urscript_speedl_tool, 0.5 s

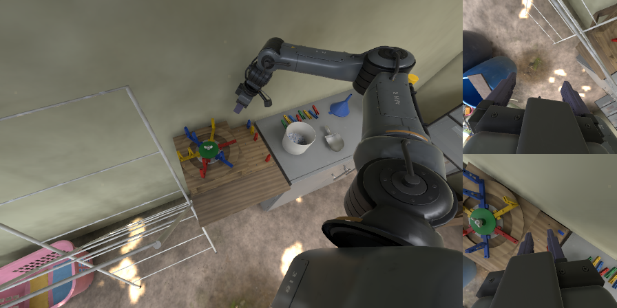R 34 608 564, -31 94 14, 41 0 91, 30. L -275 280 -176, 0 100 0, 58 0 82, 94. Base. Head -55 62. Camera 835, 0 88 47, 100 0 0

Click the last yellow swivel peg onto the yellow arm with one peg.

speedl(in_tool([-0.176, 0.071, 0.128, 0.48, 0.00, -1.28]), a=5) # right
rq_move(173) # right
speedl(in_tool([0.000, 0.000, 0.000, 0.00, 0.00, 0.00]), a=5) # left
rq_move(0) # left
set_base([0.000, 0.000, 0.000])
set_head([0.00, 0.00])
